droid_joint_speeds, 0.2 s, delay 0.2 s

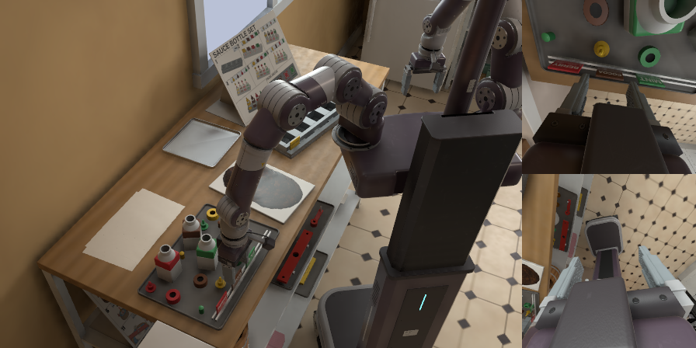R joints -18 11 13 127 0 29 18, 334 -100 262, 0 0 -100, 0 -100 0, 94. L joints 123 44 34 78 0 24 -65, -166 539 79, 0 0 -100, 84 -55 0, 64. Torso joints 877. Base. Camera -969 576 1165, 73 -9 -68, -12 -99 0

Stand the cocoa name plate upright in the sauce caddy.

[0.00, 0.00, 0.00, 0.00, 0.00, 0.00, 0.00, 0.00, -0.01, 0.00, 0.00, 0.00, 0.00, 0.00, 0.01, 0.32, 0.000, 0.000, 0.000, 0.00]
